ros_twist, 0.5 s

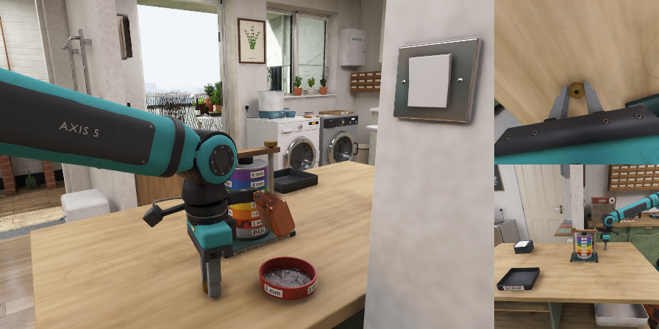R 678 -89 16, 0 0 -100, 51 86 0, 29. Base. Camera 324 -435 342, 78 58 -23, 59 -81 -2

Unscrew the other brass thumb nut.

twist: {linear: {x: 0.000, y: 0.000, z: 0.011}, angular: {x: 0.00, y: 0.00, z: -0.05}}
gripper: {position: 0.044}
cmd_vel: {linear: {x: 0.000, y: 0.000}, angular: {z: 0.000}}
